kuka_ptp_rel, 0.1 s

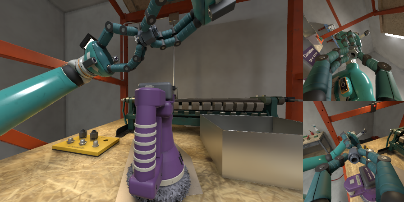R joints 77 65 -34 128 83 -43 122, 418 3 1247, 40 87 -30, 88 -45 -15, 21, tips 0 -20 145, 12 18 146, -12 19 146. L joints 58 29 -7 86 -41 79 -80, 434 41 1237, -37 -90 24, -33 37 87, 20, tips 0 18 145, 12 -20 146, -12 -18 146. Torso joints 479. Base. Camera 198 1 1105, 100 1 -1, 1 -100 0

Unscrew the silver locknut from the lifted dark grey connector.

R: PTP_REL {A1 -0.11, A2 0.40, A3 -0.54, A4 0.37, A5 -0.98, A6 1.06, A7 -11.48}
R: GRIP(6.2)
L: PTP_REL {A1 0.71, A2 1.95, A3 -2.61, A4 -0.47, A5 2.78, A6 -0.89, A7 10.56}
L: GRIP(4.8)
L: SET_thumb({thumb_x 0.0, thumb_y -1.4, thumb_z 0.0})
